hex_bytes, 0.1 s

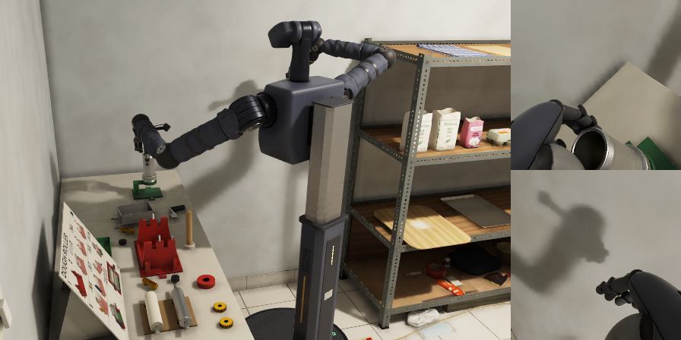R 208 513 2405, 0 100 0, -68 0 73, 96, tips 15 -12 123, 21 106 124, 4 106 125, -13 107 122, -28 104 102. L -440 793 2090, 0 100 -1, 16 -1 -99, 59, tips 15 -10 124, 24 -85 125, 6 -84 125, -10 -40 63, -21 -39 58. Base. Camera 961, 1 37 93, 100 -4 0

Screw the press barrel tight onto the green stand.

8008008008008008000008008008008008008008008008008008008008008008008068017FB80680D5A46648008008008008008007FF80C8018008008007FC80180C800800800
